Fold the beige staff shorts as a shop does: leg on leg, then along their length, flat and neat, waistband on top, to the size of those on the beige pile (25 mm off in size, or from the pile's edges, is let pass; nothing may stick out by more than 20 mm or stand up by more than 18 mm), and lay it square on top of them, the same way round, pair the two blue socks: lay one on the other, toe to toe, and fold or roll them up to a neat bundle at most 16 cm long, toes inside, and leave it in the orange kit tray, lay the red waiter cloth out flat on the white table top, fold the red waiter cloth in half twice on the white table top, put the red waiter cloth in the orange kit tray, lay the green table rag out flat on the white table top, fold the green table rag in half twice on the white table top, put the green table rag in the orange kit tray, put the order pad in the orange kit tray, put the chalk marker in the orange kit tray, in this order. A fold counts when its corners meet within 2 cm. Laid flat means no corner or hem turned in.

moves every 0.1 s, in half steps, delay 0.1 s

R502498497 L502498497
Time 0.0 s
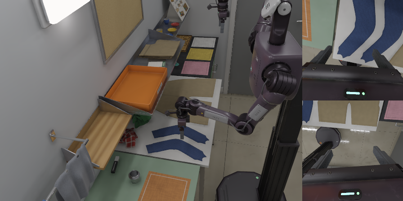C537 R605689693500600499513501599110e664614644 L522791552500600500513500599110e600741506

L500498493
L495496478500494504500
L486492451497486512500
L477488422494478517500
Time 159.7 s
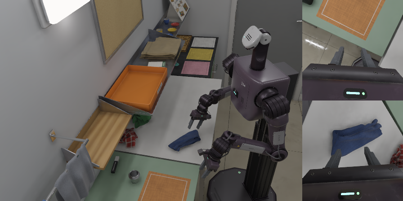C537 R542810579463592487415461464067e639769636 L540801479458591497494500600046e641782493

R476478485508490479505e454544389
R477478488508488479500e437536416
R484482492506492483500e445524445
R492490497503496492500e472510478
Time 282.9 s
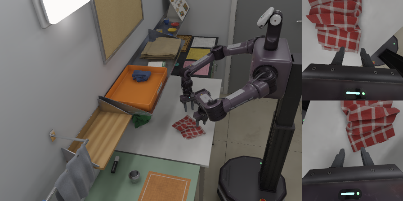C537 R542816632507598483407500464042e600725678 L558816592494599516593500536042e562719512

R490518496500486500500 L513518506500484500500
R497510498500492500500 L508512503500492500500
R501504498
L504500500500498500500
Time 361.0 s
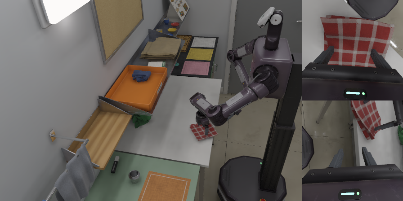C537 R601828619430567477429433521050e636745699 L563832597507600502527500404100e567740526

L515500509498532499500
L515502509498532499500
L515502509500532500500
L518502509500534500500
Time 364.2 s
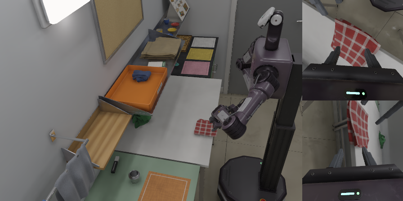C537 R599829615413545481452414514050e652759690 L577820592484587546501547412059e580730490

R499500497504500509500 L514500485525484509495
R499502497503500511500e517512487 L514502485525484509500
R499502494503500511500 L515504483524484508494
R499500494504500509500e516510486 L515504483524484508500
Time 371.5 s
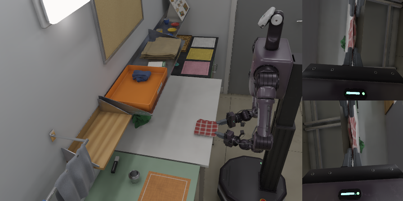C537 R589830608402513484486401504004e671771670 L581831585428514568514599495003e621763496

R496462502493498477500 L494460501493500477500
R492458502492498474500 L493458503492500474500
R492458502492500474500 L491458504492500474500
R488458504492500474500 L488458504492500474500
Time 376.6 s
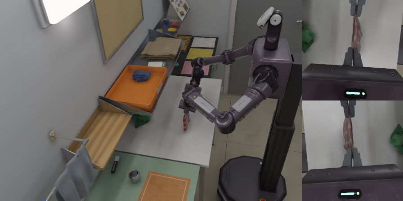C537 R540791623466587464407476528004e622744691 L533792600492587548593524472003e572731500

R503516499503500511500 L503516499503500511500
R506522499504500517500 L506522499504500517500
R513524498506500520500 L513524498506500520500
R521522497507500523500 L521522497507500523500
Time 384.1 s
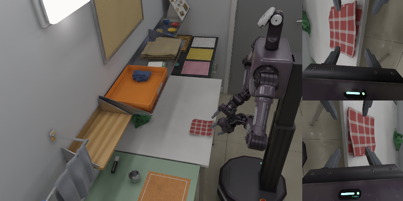C537 R587826609428566479431431521067e664758693 L579826586438571533569569479066e611756490

hold
hold
hold
R496512500 L497512501
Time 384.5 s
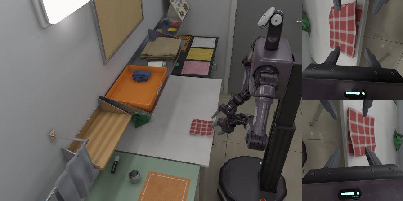C537 R587826609428566479431431521067e664758693 L579826586438571533569569479066e611756490

R488526500501502503500 L492528502
R485534502 L489536503
R485540505 L488540504
R491534504 L491534504
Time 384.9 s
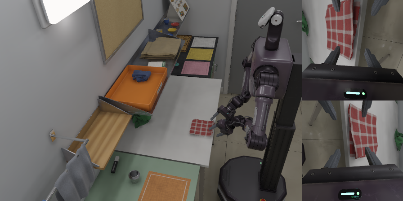C537 R585831609427565480432430521067e663760691 L578831586438571533569569479066e611757491

R497524501 L494524501
R502516501 L500516500
R503512499 L503512499e494500506
hold
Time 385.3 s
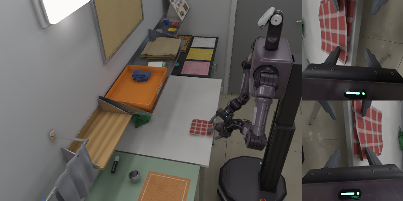C537 R583837610427565480432430521067e662762689 L576837587438571533569569479066e611759493

hold
hold
R508504498 L509502496
R518504494 L518502494
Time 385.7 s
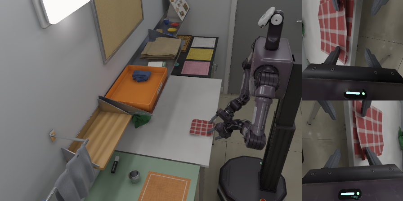C537 R583837610426565480432430521067e662762688 L576838587438571533569570480066e610759494

R529504492 L526502492
R533504492 L532502489
R529504495 L530502490
R523502493501500498495 L523500493498500499496
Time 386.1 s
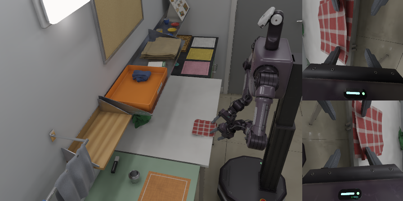C537 R588837608426564480432429521067e664762688 L581838585438571534569570480066e612759493

R519490495503500502500 L518490494500500504500
R517480496504500509489e503502499 L515478495503500511490
R508476498505500519500 L508474498506500520500
R501476498506500528484 L504476500508500529494
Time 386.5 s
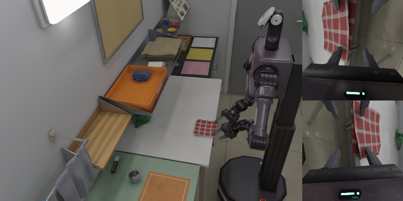C537 R591835607423561481436426520067e665762687 L584835584434567534564574481056e614760493

R497482501511500532500 L499482502511500532500
R496490502511500535481 L494488501509500534495
R494496501511500535500 L494494501509500534500e539522524
R494498501509500534497 L494496501511500535497e550522526
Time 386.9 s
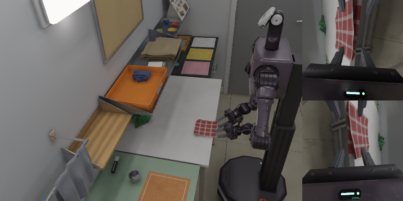C537 R590832607410542485456411513045e667766682 L583832585420546539544589486045e619763497

R496498502509500534500 L497498501509500534500e549522531
R500498500509500531500 L499500502509500531500
R500500500508500526500e514516459 L500500500508500526500e535516531
R500500500506500518500 L500500500506500518500
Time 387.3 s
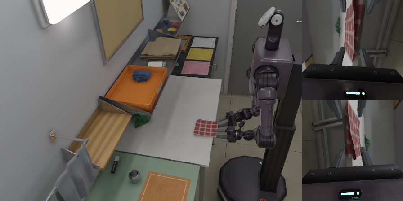C537 R589831608403520486479402506042e667770673 L582832585412522542521598493042e628768503

R502500501504500509500 L503502499504500509500
L502500501
L500500500
R501500498
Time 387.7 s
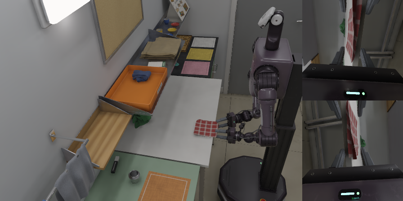C537 R589832608402514487485401504042e669772669 L582832585411515542515599496042e632769506

hold
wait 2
R501500498
hold
hold
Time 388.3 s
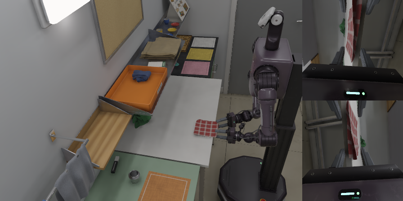C537 R589832608402514487485401504042e669772669 L582832585411516542515599495042e632769506

hold
R499500502500500500490e509500496 L499500502500500500490e509500501
R496500502500500500474e512500496 L496500502500500500474e512500500
R497500501e509500496 L497500501e512500500
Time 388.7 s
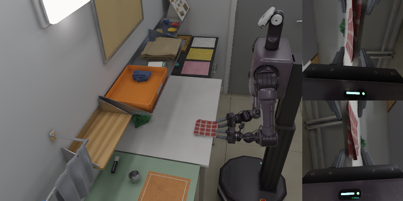C537 R589832608402514487485401504042e669772668 L582832585411516542515599495042e633769506

Re509502496 L500502500e510500499
R500500500 L500500500
hold
hold
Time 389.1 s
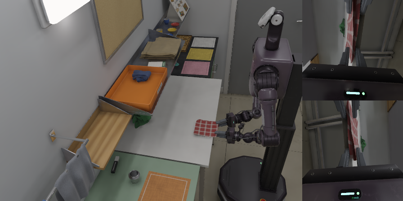C537 R588832608402514487485401504016e671772668 L581832585411516542515599495016e634769506

R500500500500500500492 L500500500500500500484
R502500501500500500492
R502498501500500500495
hold
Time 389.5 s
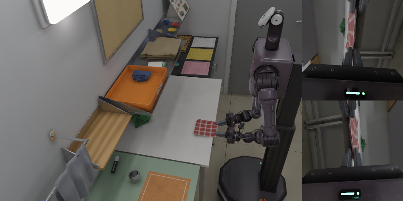C537 R588832608402514487485401504004e671772668 L581832585411516542515599495003e634769506

hold
hold
Le512500500
hold
hold
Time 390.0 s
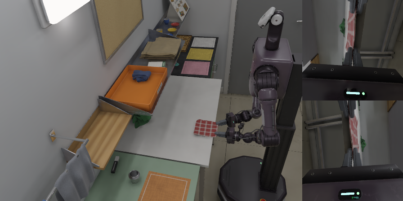C537 R588832608402514487485401504004e671771668 L581832585411515542515599495003e635769506

hold
R501500498
Re520500491
Re539498486
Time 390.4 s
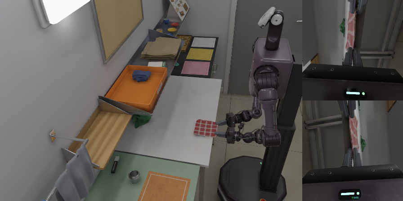C537 R588832608402514487485401504004e671771668 L581832585411516542515599495003e636769506

R503500499e544498485
R503500499500500500500e544498485
Re543496484
Re540494480
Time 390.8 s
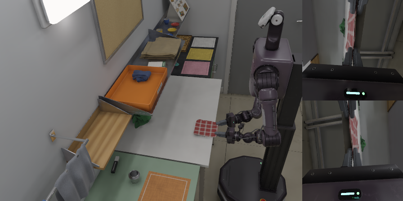C537 R588832608402514487486401504004e680771665 L581832585411516542515599495003e636769506

R500500500e539492479
Re538492477
R500496500498500499500e533492485 L503498499
R502488501499500494500e521492504 L500490500497498493500
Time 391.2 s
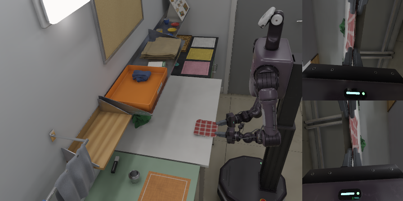C537 R588832608402514487485401504004e689769660 L581832585411516542515599495003e636769506

R499478502497500486500e516488524 L498478499495498485500e503482464
R494462501494500480500 L494462501494500480500e500472451
R492450502492500474500 L493450503494502475500
R489446503490500470500 L488444504492502471500
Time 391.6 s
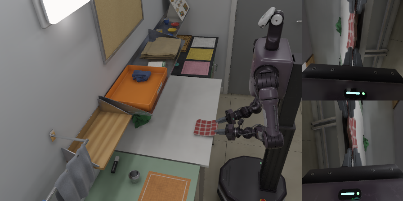C537 R587826608404525487474404508004e693767664 L580826585413528540527596492003e636765499

R482444506490500470500 L481444507492500471500
R476446509492500474500 L473446509492500474500
R470448510493500477500 L468448511493500477500
R465452511493500477500 L465450511493500477500
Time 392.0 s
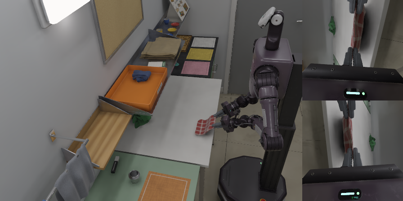C537 R583814610411544485454412514004e695763672 L575814587421548538546587486003e630760490

R462454512493500477500 L463452510495500478500
R463454510493500481500 L463454510494500482500
R463456510495498485500 L463456510495500485500
R462458512495500485500 L462458512496500483500
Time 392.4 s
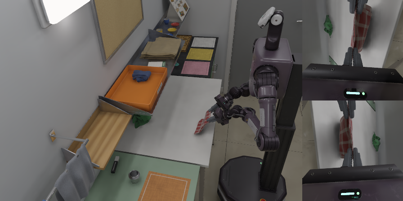C537 R574804612419556482441421518004e690764675 L567804589429561536559579482003e624758489

R460458511495500485500 L460458511495500485500
R460458511497500486500 L460460511497500486500
R460458511497500489500 L462458512497500489500
R464456508497500493500 L463456510497500493500
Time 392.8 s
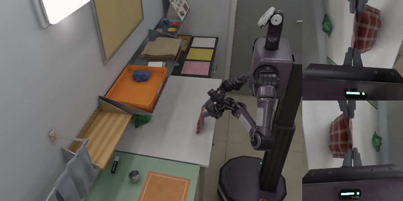C537 R565795615425564480433428520004e682766675 L558795592437570534567571479003e618758490

R465454507 L466452509499500497500
R465450507 L468450506
R466446502 L467446503
R466442498 L467442501502500501500
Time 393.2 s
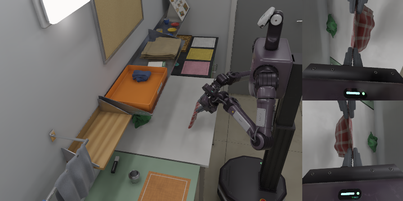C537 R556784616427565480432430521004e675770670 L549785594438571533569570479003e620762494

R466440498501500503500 L466440498502500504500
R465438495502500504500 L465438495501500506500
R466436493502500504500 L466436493
R470436491501500503500 L468436492500500504500
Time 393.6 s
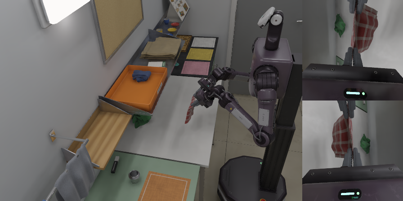C537 R548771616425564480433428520004e665774660 L541771593436569534567571480003e629771510

R473436490500500504500 L470434491501500506500
R474434489501500506500 L473434490501500506500
R474432489503500507500 L476432490501498506500
R474432489503500507500 L474430489502498508500
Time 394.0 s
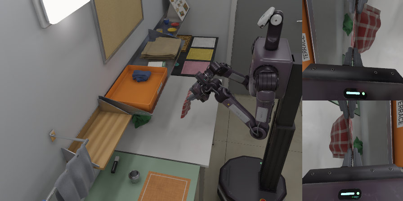C537 R541757614423561481436426519004e654775650 L535757591434567535564574480003e631775529

R475432487502500508500 L473430486502500508500
R476430485502500508500 L476430485502500508500
R476426485502500508500 L478428486504500509500
R477426484503500511500 L477426484503500511500
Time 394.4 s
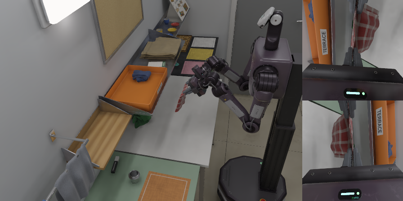C537 R535742611420557482440422518004e641772646 L529742588430562536560578482003e624775543

R479426480503500511500 L478426482503500511500
R479426480504500512500 L478424482503500511500e446482537
R481426481503500514500 L481428481503498511500e443482519
R484434483503500511500 L484434481503498511500e444484503
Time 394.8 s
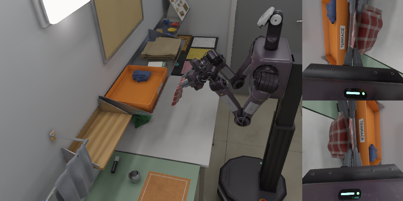C537 R530725606415550483447416516004e627767645 L523726584425555537553583483003e614772554

R491446485502500508500 L489446484504500509500e454486498
R495464490502500508500 L495464490503500507500
R499478494 L499480494
L503490499
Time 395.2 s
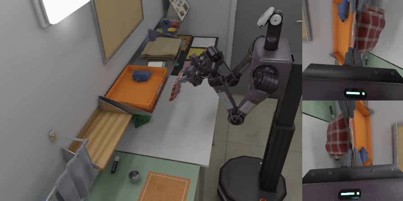C537 R527716604412546484452413514004e619761646 L520716581422550538549586486003e604769555

L503496502499500502500
hold
hold
hold
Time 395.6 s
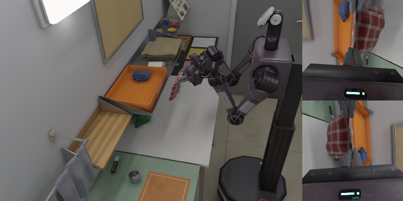C537 R527715604412545484452413514004e618761646 L520715581422550538548586485003e604768555

hold
R503498502
L504498500
hold
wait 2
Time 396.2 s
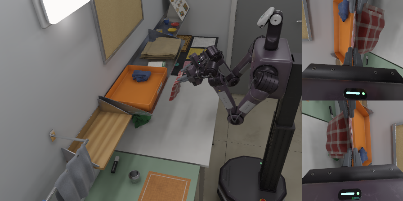C537 R527715604412545484452413514004e618761646 L520715581422550538548586485003e604768555

hold
hold
R504496500
R504490500e500492500 L503490502e500492504
R503476502e500480500 L503476502e500478504
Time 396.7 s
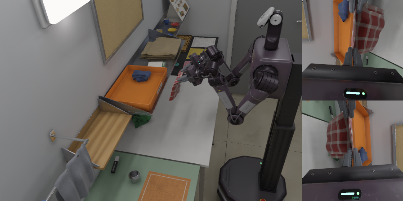C537 R527715604412545484452413514004e618761645 L520715581422550538548586485003e604768555

R503462502e500466500 L503462499e499464502
R504452500e497456498 L503452499e494456501
R503446499e494454494 L504446500e489452503
R502452501e496456495 L504452500e493456500
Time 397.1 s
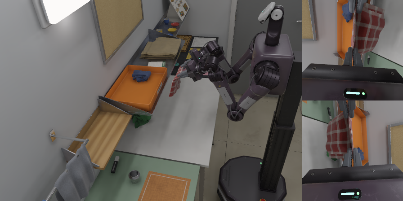C537 R527706604412545484453413514004e618754645 L520706581422550538548586485003e603761556

R502458501e498458499 L502456501e497458501
R503460502e501460503 L502458501e501458503
R503458502e501460503 L503458502e502460501
R504458500e501460503 L504460500e502460501
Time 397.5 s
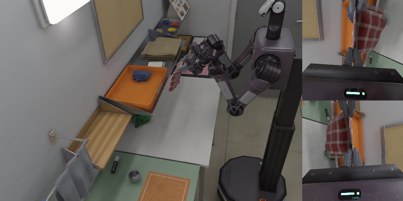C537 R527696604412545484452413514004e617745644 L520697581422550538548586485003e602752556

R504460500e499460502 L504460500e500460500
R503460499e500460500 L503460499e500460500
R502468501e503462507 L502466501e508464498
R503480502e506474509 L502480501e513476498
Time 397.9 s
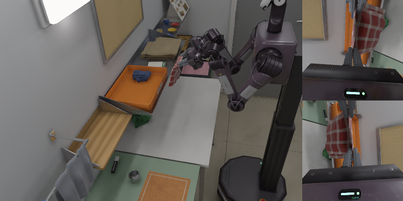C537 R527688604412545484453413514004e617736644 L520688581422550538548586485003e602743556

Le508492503
R504498500
hold
hold
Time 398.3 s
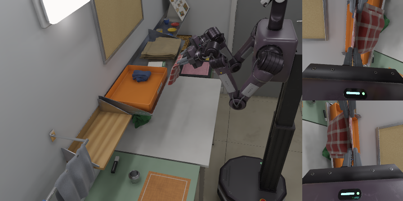C537 R527687604412545484452413514004e618733646 L520687581422550538548586485003e604740556

L504498500
hold
R506502501500500500500 L506502501
R507510504499500497500 L505512503
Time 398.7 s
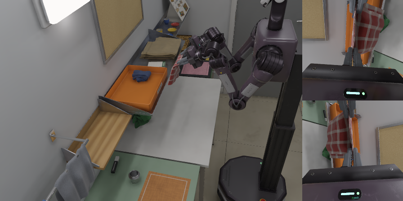C537 R527686604412545484452413514004e618733646 L520687581422550538548586485003e604740556

R507526507498500496500 L507528507500500496500
R511544512497500493500 L511544512500500493500
R514560516498500492500 L517560515496500491500
R517572518497500489500 L518570516497500489500
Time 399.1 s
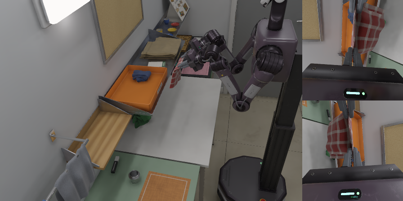C537 R529694605414549483449416516004e622736645 L522695583424553538552584485003e609742554

R517576518497500486500 L517576518496502488500
R517576518497500486500 L517576518496502488500
R516578517497500486500 L516576517497500486500
R516578517497500486500 L516578517497500486500
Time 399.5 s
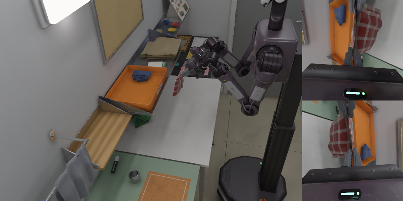C537 R532711609420557482441421518004e634741645 L525712586430561536559579482003e619746547

R516578517497502486500 L516578517495500485500
R514578516495500485500 L514578516495500485500
R514578516495500485500 L513578517495500485500
R514578516495500485500 L514578516497500486500
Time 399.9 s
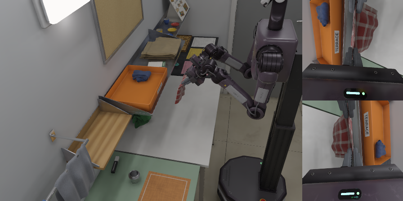C537 R534729613426564480433429520004e644745643 L528729590437570534567571480003e626747541

R511578516495500485500 L512576515495500485500
R511578516496500483500 L513576517495500485500
R511576516496500483500 L511578516495500485500
R512578515496500483500 L512578515496500483500
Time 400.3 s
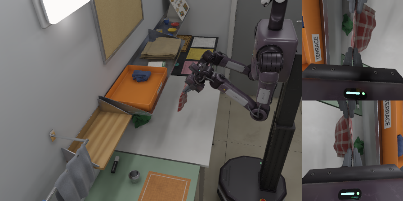C537 R537747616434572478425438523004e652746638 L530747594445577531575563477003e629747537

R512578515494500482500 L512578515494500482500
R511576516494502482500e500498493 L511576516494500482500
R509578515494502482500e494500510 L510576514494500482500
R509580515496500483500e489500510 L510578514496500483500
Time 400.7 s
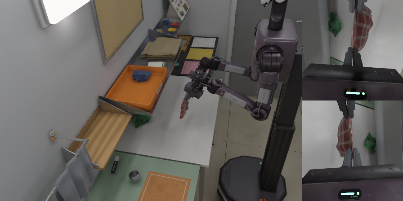C537 R539764619444579475418449525004e654746634 L532765597456585528582551475003e631747538

R508578514496500483500 L509578512496500483500
R506578509495500485500 L508578510495500485500
R505572508496500488500 L505572508496500488500e492498524
R506564506497500489500 L504564505497500489500
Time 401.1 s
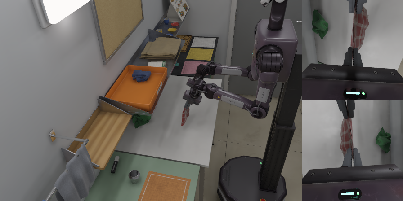C537 R540782622453584472412460527004e652746636 L533783599466591525588540473003e630747542

R504548505498500492500 L505548503498500492500
R503530502499500494500 L504530500499500494500
R503518502 L502518501499500497500
R504512500 L501512498
